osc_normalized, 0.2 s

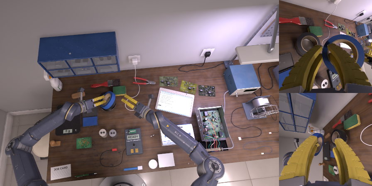R 650 182 235, 27 90 -35, 10 -38 -92, 48. L 606 332 200, 70 -35 -62, 22 -72 66, 13. Camera 322 -41 1312, 35 15 -93, 39 -92 0

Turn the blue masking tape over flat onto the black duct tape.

[0.038, 0.042, -0.087, -0.109, -0.184, 0.079, 0.16, 0.059, 0.058, -0.050, 0.181, -0.015, -0.097, 1.00]
